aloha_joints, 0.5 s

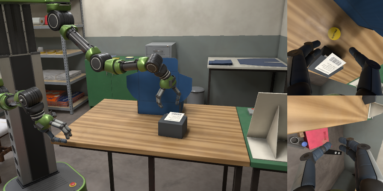R joints -10 5 101 9 -97 -24, 584 -57 842, 61 50 -61, 53 32 79, 18, tips 0 -18 145, 12 17 147, -12 17 146. L joints 16 46 53 -30 -70 -128, 741 464 910, 5 1 -100, 44 90 3, 73, tips 0 46 146, 12 -45 147, -12 -45 147. Torso joints 606. Base. Camera 1565 -476 1344, -70 65 -30, 68 73 -2
[0.281, 0.802, 0.932, -0.523, -1.216, -2.243, 0.58, 0.000, 0.046, 0.146, 0.012, -0.045, 0.147, -0.012, -0.045, 0.147, -0.182, 0.084, 1.767, 0.152, -1.685, -0.418, 0.14, 0.000, -0.018, 0.145, 0.012, 0.017, 0.147, -0.012, 0.017, 0.146, 0.606, 0.000, 0.000, 0.000]

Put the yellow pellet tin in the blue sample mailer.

[0.287, 0.803, 0.873, -0.516, -1.197, -2.271, 0.58, 0.000, 0.046, 0.146, 0.012, -0.045, 0.147, -0.012, -0.045, 0.147, -0.182, 0.084, 1.767, 0.152, -1.685, -0.418, 0.15, 0.000, -0.018, 0.145, 0.012, 0.017, 0.147, -0.012, 0.017, 0.147, 0.606, 0.000, 0.000, 0.000]
